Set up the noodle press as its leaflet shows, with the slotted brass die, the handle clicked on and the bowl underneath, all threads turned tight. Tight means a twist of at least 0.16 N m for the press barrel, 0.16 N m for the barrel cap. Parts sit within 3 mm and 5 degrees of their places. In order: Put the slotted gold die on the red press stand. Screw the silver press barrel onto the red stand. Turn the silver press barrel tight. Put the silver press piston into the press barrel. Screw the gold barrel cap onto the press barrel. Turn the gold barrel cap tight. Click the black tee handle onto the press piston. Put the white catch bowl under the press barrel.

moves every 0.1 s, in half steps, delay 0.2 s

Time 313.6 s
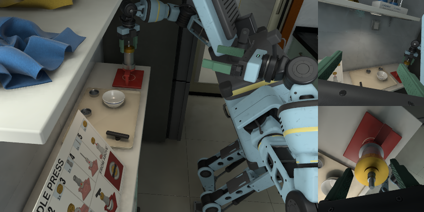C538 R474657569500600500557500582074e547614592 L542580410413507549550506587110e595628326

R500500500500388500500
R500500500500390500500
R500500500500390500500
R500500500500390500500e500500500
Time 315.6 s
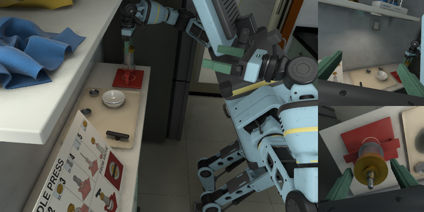C538 R474657569500600500487500401074e546619593 L542580410413508549550506587110e595628326

hold
hold
hold
R500500500500508500500
R500500500500546500500
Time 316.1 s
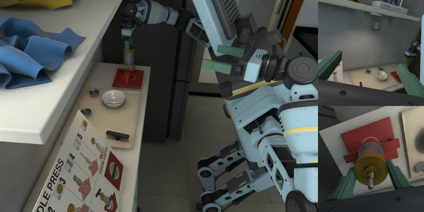C538 R474657569500600500487500401059e546619593 L542580410413508549550506587110e595628326

R500500500500588500500
R500500500500608500500
R500500500500610500500e502490499
R500500500500610500500
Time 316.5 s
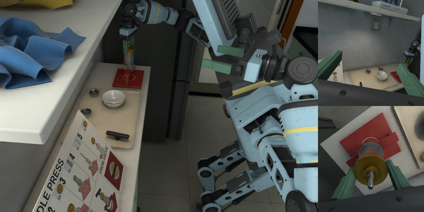C538 R474657569500600500446500416059e546619593 L542580410413508549550506587110e595628326

R499500498502612499500
R499500498502612499500
R499500498500610500500
R497500499500610500500e501490497
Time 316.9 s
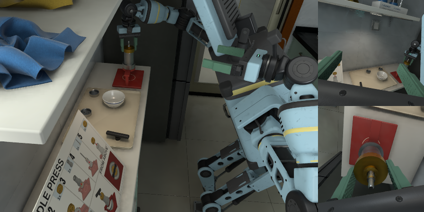C538 R475657569500600500401500484059e546618593 L542580410413508549550506587110e595628326

R497500499500612500500
R497500499500612500500
R497500499500610500500
R496500500500610500500e501492497
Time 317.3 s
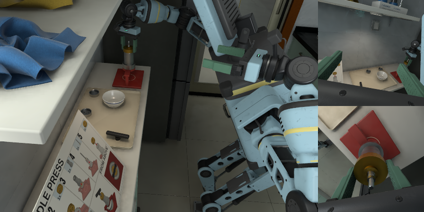C538 R475657569500600500422500563059e547617593 L542580410413507549550506587110e595628326

R496500500500612500500
R496500500503612501500
R496500500503612501500
R496500500503612501500e500488496
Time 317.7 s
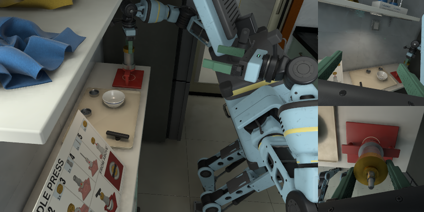C538 R475657569500600500494500600059e547615593 L542580410413507549550506587110e595628326

R496500502503610501500
R496500502503610501500
R496500502502612499500
R496500502502612499500e499488494
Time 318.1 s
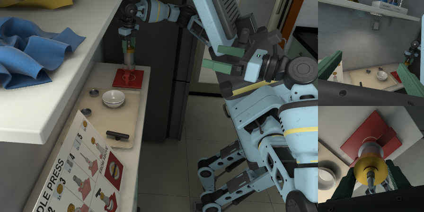C538 R475657569500600499570500571058e547614593 L542580410413507549550506587110e595628326

R496500502502612499500
R497500503502612499500
R497500503502610499500
R497498503502610499500e499488494
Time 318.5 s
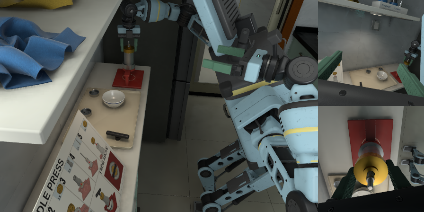C538 R475657569500600500600500495058e548612592 L542580410413507549550506587110e595628326

R499498503500604500500
R499498503500566500500
R499498503500524500500
hold
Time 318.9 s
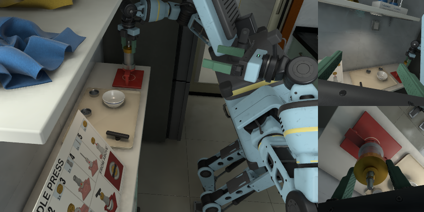C538 R474657569500600500568500427058e548610592 L542580410413507549550506587110e595628326

hold
R499498503500500500516
hold
hold
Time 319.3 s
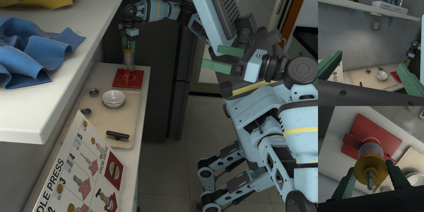C538 R474657569500600500565500424058e548610592 L542580410413508549550506587110e595628326

hold
R499500498500492500500
R499500498500454500500
R500500500500412500500
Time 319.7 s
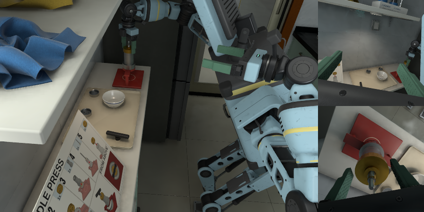C538 R474657569500600500565500424074e548610592 L542580410413508549550506587110e595628326

R501502502500394500500e501502502
R500502500500390500500
R500500500500390500500
R500500500499390498500
